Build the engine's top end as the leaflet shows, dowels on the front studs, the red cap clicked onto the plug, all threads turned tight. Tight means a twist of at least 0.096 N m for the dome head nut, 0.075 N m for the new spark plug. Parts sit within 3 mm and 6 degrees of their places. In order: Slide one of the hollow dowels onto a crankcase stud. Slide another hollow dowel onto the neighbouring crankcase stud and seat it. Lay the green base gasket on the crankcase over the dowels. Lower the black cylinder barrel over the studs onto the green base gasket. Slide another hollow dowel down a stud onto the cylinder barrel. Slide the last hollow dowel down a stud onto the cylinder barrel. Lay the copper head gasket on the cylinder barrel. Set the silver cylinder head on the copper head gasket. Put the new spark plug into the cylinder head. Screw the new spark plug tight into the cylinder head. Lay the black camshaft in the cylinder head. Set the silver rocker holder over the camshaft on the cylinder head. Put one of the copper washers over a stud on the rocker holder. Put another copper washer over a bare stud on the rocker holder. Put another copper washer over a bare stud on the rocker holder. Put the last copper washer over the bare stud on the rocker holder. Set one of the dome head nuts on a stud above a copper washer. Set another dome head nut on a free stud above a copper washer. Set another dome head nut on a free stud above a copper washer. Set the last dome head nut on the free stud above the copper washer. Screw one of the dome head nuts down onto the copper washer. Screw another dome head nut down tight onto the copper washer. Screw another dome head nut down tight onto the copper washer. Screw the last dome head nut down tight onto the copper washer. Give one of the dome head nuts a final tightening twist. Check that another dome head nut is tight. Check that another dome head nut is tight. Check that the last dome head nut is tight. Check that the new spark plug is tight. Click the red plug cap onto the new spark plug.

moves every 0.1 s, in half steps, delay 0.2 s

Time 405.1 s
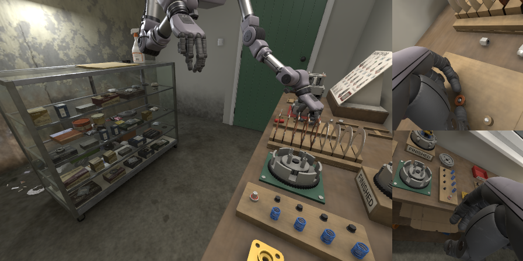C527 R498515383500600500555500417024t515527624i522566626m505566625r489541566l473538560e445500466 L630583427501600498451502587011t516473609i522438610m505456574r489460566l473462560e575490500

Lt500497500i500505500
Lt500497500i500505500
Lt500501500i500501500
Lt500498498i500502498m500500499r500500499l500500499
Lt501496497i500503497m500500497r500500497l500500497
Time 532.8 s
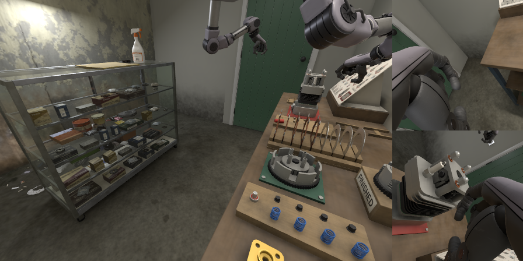C527 R672537439527592529469480593013t516527609i523566610m505543574r489540566l473538559e592489385 L615516583500600500406500467013t515473609i523434610m505457574r489460566l473463559e523500549

R504514486496506505500
R503506495497504501500
hold
hold
hold
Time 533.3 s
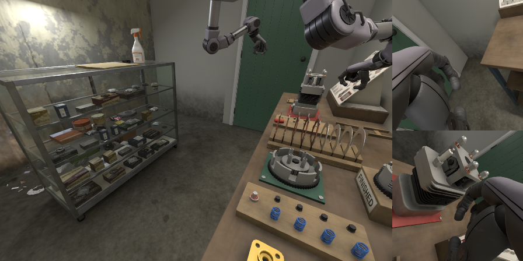C527 R672541435523595523476483596013t516527609i523566610m505543574r489540566l473538559e592489385 L615516583500600500406500467013t515473609i523434610m505457574r489460566l473463559e523500549

Rt500499501i500501502m500500501
Rt499494508i501509510m500501512
Rt499480515i502524516m500514535
Rt499469513i503532512m500537546
Rt500468506i502527504m500558537
Ri501513499m500549516
Ri501506498m500529502
